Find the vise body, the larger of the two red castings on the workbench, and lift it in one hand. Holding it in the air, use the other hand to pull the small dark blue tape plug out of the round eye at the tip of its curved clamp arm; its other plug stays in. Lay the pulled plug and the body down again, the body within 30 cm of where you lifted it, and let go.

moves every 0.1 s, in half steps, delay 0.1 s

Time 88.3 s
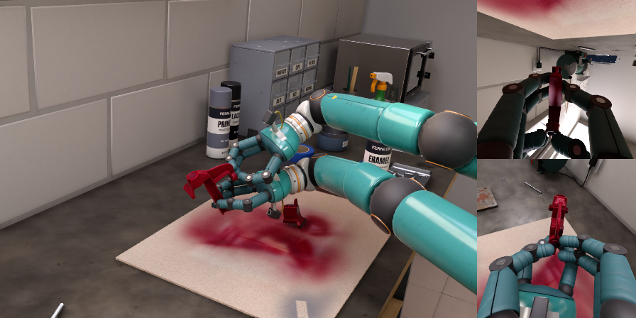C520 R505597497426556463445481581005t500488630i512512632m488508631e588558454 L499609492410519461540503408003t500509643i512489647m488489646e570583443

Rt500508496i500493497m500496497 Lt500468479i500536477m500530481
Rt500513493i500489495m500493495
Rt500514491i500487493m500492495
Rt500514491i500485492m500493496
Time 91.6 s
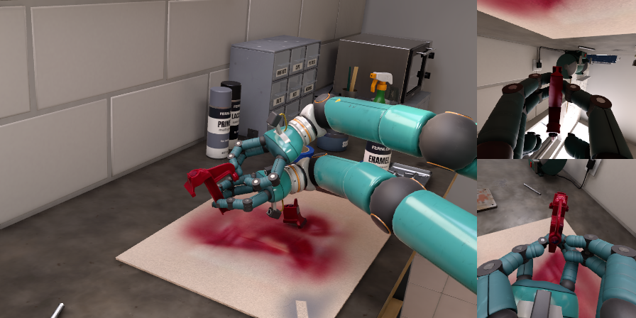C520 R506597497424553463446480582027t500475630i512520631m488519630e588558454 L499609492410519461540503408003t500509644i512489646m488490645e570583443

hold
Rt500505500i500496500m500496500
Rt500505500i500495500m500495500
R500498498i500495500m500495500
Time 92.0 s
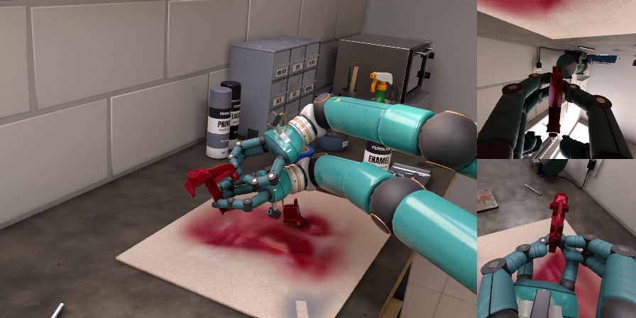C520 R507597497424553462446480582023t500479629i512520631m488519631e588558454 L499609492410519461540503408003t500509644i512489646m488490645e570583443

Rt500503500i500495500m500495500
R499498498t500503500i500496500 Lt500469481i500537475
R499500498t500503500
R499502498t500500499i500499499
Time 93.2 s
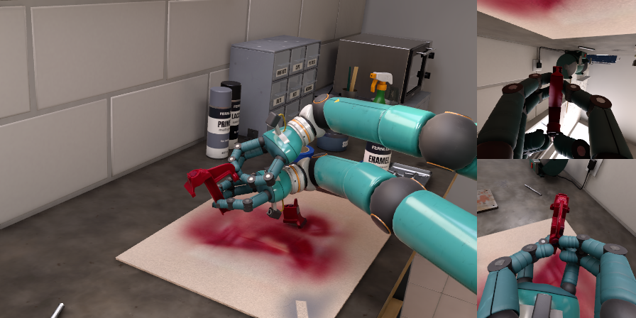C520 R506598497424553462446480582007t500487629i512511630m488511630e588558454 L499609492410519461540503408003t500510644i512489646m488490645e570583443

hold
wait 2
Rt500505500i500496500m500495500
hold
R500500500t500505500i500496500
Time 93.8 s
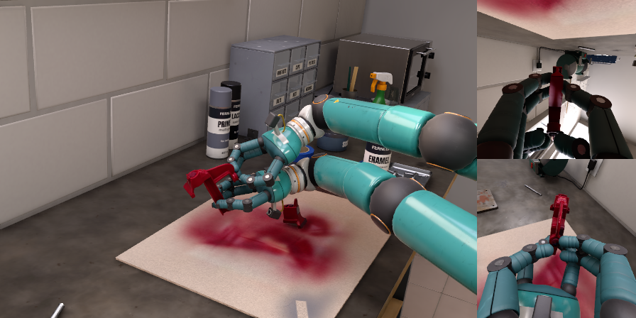C520 R506598496424553462446480582006t500488629i512511630m488511630e588558454 L499609492410519461540503408003t500510644i512489646m488490645e570583443

Rt500499500i500501500m500495500
Rt500504496i500496497m500498498
Rt500509493i500492495m500495496
Rm500496496
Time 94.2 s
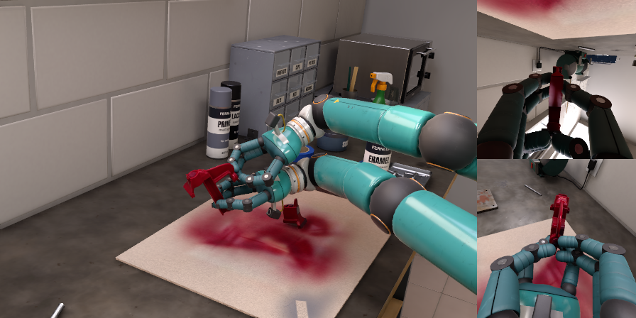C520 R506598496424553462446480582001t500490629i512510630m488505630e588558454 L499609492410519461540503408003t500510644i512489646m488490645e570583443

Rt500506496i500494498m500498499
Rt500507495i500492497m500499500
Rt500508495
Rm500499500
Rt500509494i500491496m500498499
Rt500510493i500490495m500497499
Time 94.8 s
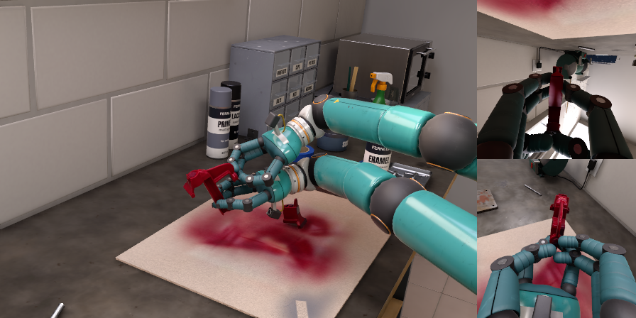C520 R506598496424553462446480582000t500491629i512510630m488502627e588558454 L499609492410519461540503408003t500510644i512489646m488490645e570583443

R500500500t500512492i500488494m500496498
R502498500t500513491
R504498501502502500500i500487493m500496498
R505496503501506502500t500513491i500486493
R507494504503506505500
R507494504503506505500
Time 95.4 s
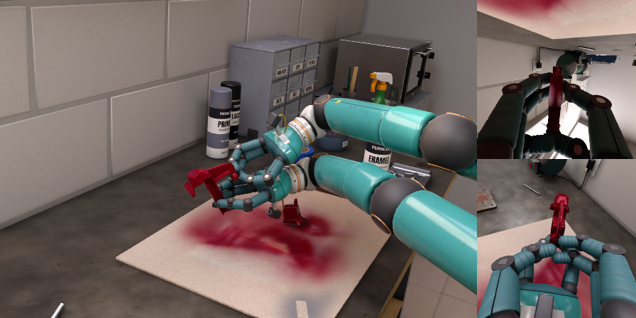C520 R506597497423553464448479583000t500492630i512511631m488501627e589558452 L499609492410519461540503408003t500510644i512489646m488490645e570583443

R507494504501506502500t500514490i500485492m500495497
R507494504
R507492506502502500500
Rt500514489i500484490m500494496
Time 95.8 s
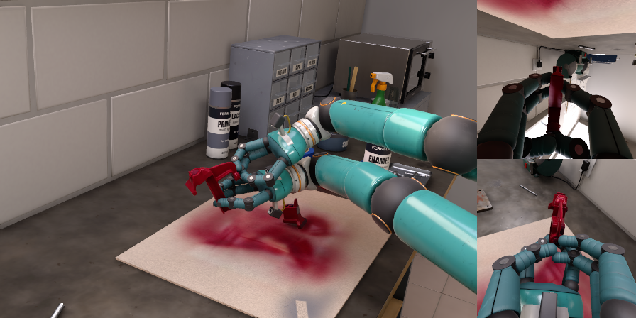C520 R507597497421551468451477584000t500492631i512511632m488501628e589558450 L499609492410519461540503408003t500510644i512489646m488490645e570583443

R503494503 Lt500469482m500530481
hold
hold
R505494505t500516488i500483490m500494496
R507492506m500493496
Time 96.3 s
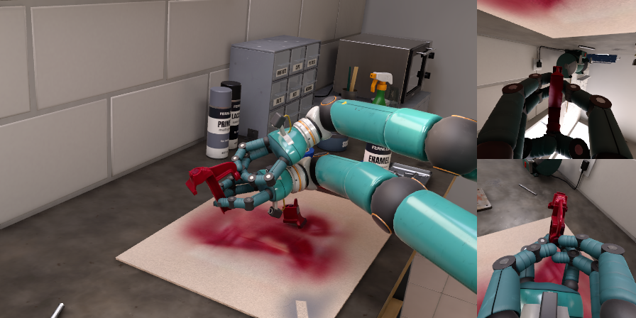C520 R507597497420552468451477584000t500492631i512510632m488500628e590558449 L500608492410519461540503408003t500510644i512489646m488490645e571583443

R507490506i500482489
R509490506t500516487m500493495
hold
hold
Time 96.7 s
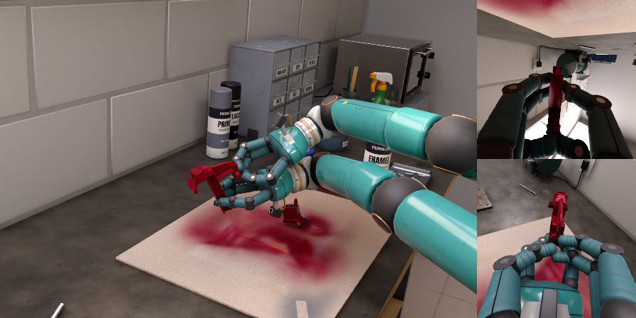C520 R508597497421552468451477584000t500492632i512510633m488500629e590558449 L500608492410518461540503408003t500510644i512489646m488491645e571583443

hold
hold
R505494503t500516487i500481487m500493495
R507492506
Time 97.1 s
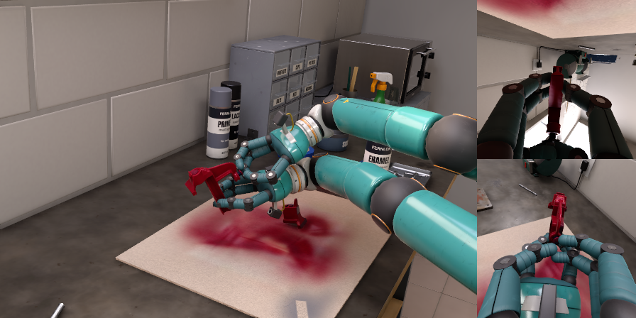C520 R508596498420552468451477584000t500492631i512511634m488500629e590557449 L499609492410519461540503408003t500510644i512489646m488491645e570583443

R509492506 Li500537474
R511492505
R510494502
R507494504t500515489
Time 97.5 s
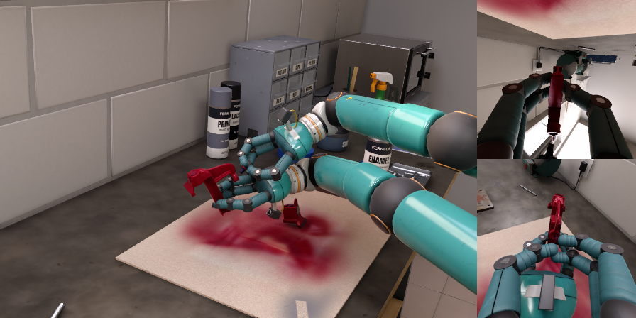C520 R510594499420551469452476584000t500493630i512511633m488499628e590556449 L499609492410519461540503408003t500510644i512489646m488491645e570583443

R505496503
hold
hold
hold
R501480515500498498500 L499508494501502496500
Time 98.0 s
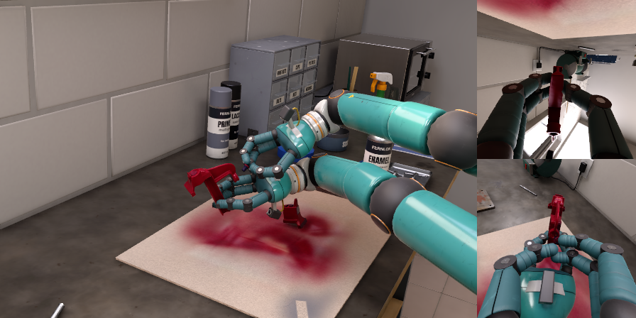C520 R511594499420552469452476584000t500494630i512511633m488499628e590556450 L499609492410519461540503408003t500510644i512489646m488491645e570583443

R503462533501496494500t500514490i500481486 L502516484500506492500
R512466564503492488500 L512516482502510484500
R521488589502490484500 L526516485504516474500
R528514603502490484500 L537512492503518470500
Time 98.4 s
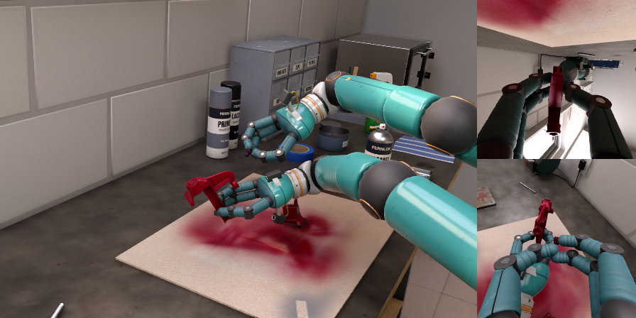C520 R513588509425557466446479582000t500493630i512511633m488499628e590552458 L501613489410528467535500406003t500510644i512489646m488491645e563575439

R530538601504490484500 L546508496502518472500
R530552593503490486500 L555508502502518472500
R529560589503492488500 L560508506502520472500
R528566584503494488500 L561510510502520474500
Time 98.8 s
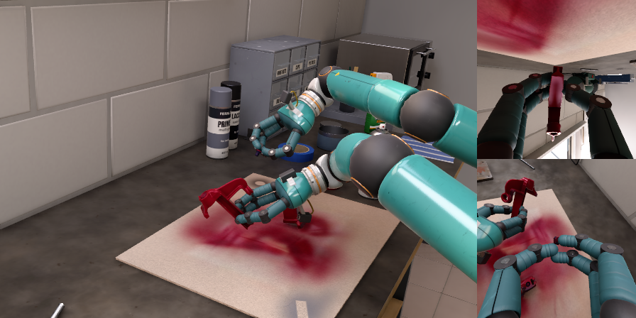C520 R519595528434565462439483578000t500493630i512511633m488499628e588555481 L510615488414546479522497403003t500510644i512489646m488491645e556562431

R527570580503494488500 L559512512504520474500
R526574576503492488500 L557518511504522474500
R523576571503492488500 L549524511504522474500
R519572560503492488500t500514491i500480485 L539528509505518479500
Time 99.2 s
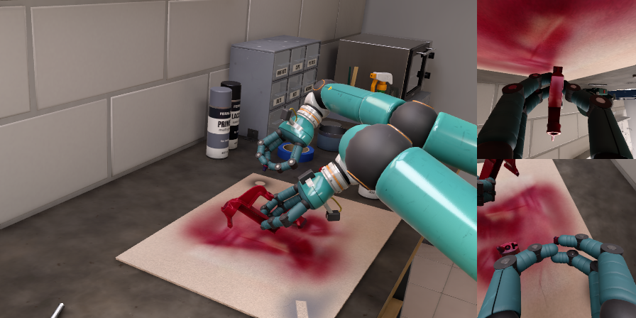C520 R525611545443571460433488574000t500493630i512511633m488499628e590565500 L523618491422562494505497400003t500510644i512489646m488490645e553557426

R516564547502494490500 L527528506504516482500
R511552533502494492500t500515488i500482489 L518526504503512488500
R507542522501496494500 L510524502502508492500
R503532513501498496500 L506520501501504496500
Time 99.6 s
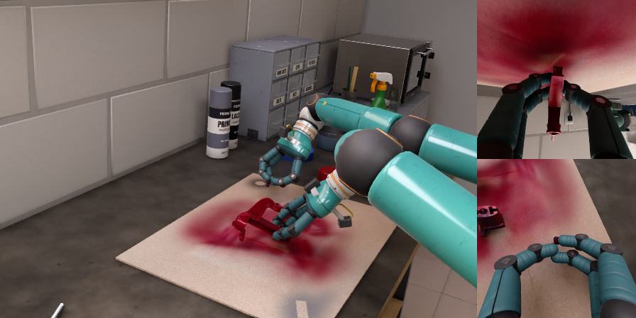C520 R529625556451576458429493570000t500494630i512510633m488499628e595576516 L530625493432573505493500400003t500510644i512489646m488490645e549558422

R501524506t500508495i500489494m500499499 L502516500
R500516502t500502499i500498499m500501501 L500510500
R501510502500500500500t500503499i500498499 L500506500
R501506502t500503498
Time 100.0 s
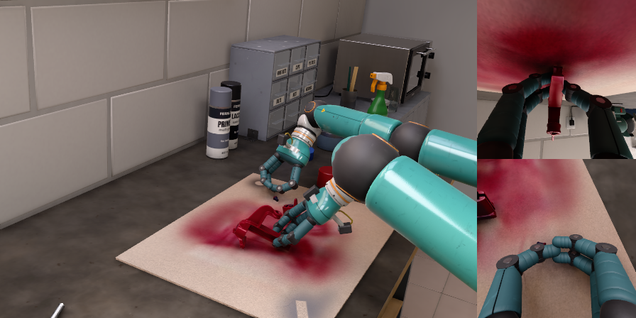C520 R530631558453577458428494569000t500497629i512503630m488501628e598581520 L530629493433574506491500400003t500510644i512489646m488490645e548560422

Ri500497498
Rt500503498
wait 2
Rt500501498i500499498m500500501
Rt500500499i500500499m500501501
Rt500499499m500502501
Rt500499500
hold
Rm500502501
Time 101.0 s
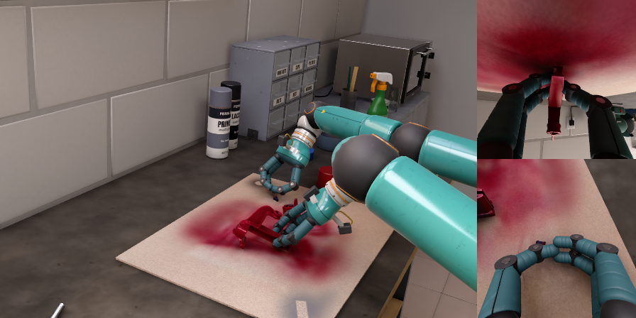C520 R530632558453577458428494569000t500495629i512504630m488503629e598581520 L530629493433574506491500400003t500510644i512489646m488490645e548560422

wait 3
R500494500 Lt500473485i500533479m500526484
R500488500t500497500i500502500m500505502 Lt500488495i500515493m500512494
R501478502t500488502i500511501m500513502 L502498499t500501500i500500501m500499500
R503468503t500481502i500518500m500519501 L506494499t500502500i500498500m500498500
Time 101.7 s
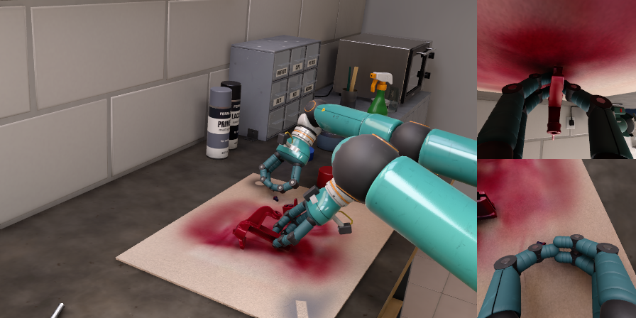C520 R530630558453577458428494569000t500493629i512505630m488505630e598581520 L531629493433574506491500400005t500511645i512489646m488490646e548560422

R507456506t500483500i500517500m500517500 L512484501t500502500i500497500m500497500
R509446506t500490499m500510500 L518474500t500502499i500497499m500497499
R511440507i500505500 L530460497t500510500i500489500m500490500
R512440509 L542446495t500515500i500488500m500486500
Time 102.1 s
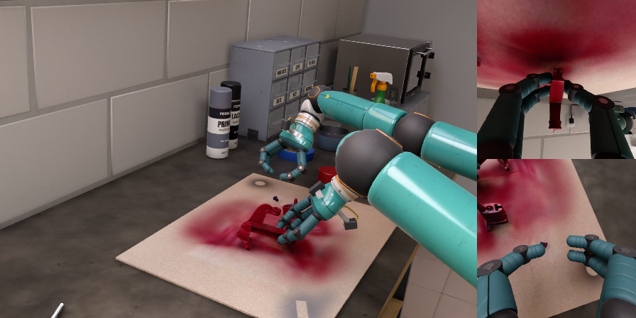C520 R531620560453577458428494569030t500475629i512522630m488523630e599576521 L534625493433574506491500400013t500515645i512485646m488485646e549558422

R510446509t500501500 L550436495t500515500m500486500
R508452508 L550436495t500507500m500494500
R505464505 L540448497t500501500m500499500
R505478505 L527466498t500498500m500502500
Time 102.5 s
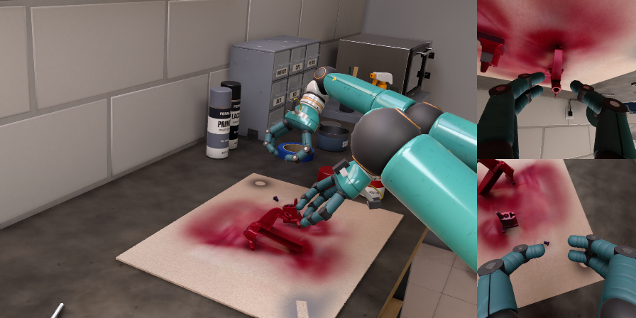C520 R533609561453578458428494569030t500476629i512523631m488523630e603571525 L544612492433574507491500400039t500530645i512475646m488472646e553550422

R501490502 L515484499
R500498500
hold
hold
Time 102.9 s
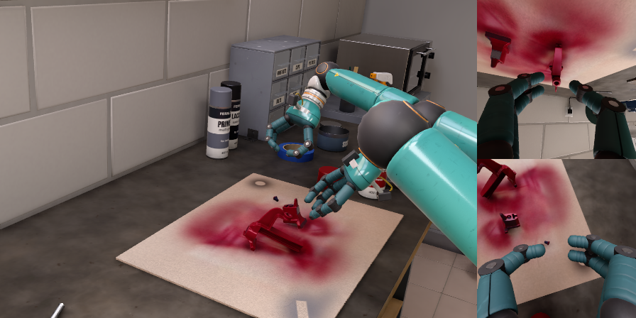C520 R534607562453577458428494569030t500476629i512523631m488523630e606571527 L547609492433574506491500400037t500528645i512474646m488474646e555547422

hold
hold
hold
hold
